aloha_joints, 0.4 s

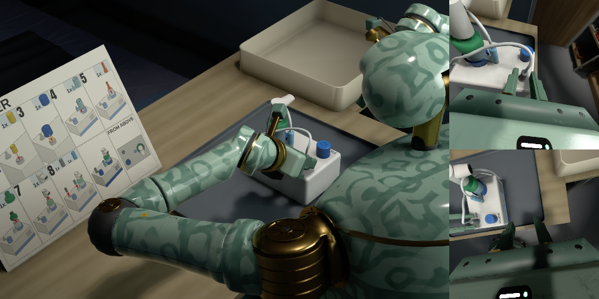R joints 102 59 -68 126 -132 107 10, 512 -218 187, 40 16 -90, 37 -93 0, 40. L joints 91 36 -86 120 -127 44 4, 485 -42 107, 23 -79 -58, -96 -28 0, 24. Torso joints 193. Base. Camera -492 668 1053, 70 -38 -61, -49 -87 -2
[1.584, 0.637, -1.497, 2.102, -2.211, 0.775, 0.071, 0.22, 1.777, 1.030, -1.185, 2.200, -2.312, 1.871, 0.175, 0.36, 0.193, 0.000, 0.000, 0.000]

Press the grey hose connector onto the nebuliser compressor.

[1.582, 0.741, -1.489, 2.172, -2.157, 0.761, 0.024, 0.22, 1.776, 1.030, -1.185, 2.201, -2.312, 1.871, 0.175, 0.36, 0.193, 0.000, 0.000, 0.000]
